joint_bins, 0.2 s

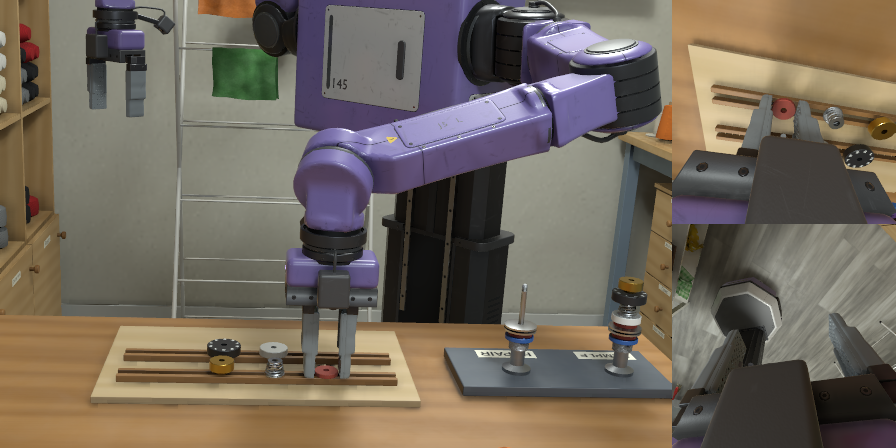R joints 170 -16 -24 131 41 -57 -25, 362 -340 219, 0 0 -100, 0 -100 0, 94. L joints 85 55 78 89 -67 -88 107, 540 312 29, 0 0 -100, 73 -68 0, 27. Torso joints 760. Base. Camera 1221 926 420, -72 -65 -25, -68 73 5

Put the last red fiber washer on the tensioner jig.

128 128 128 128 128 128 128 255 128 128 128 128 128 128 128 2 128 128 128 128
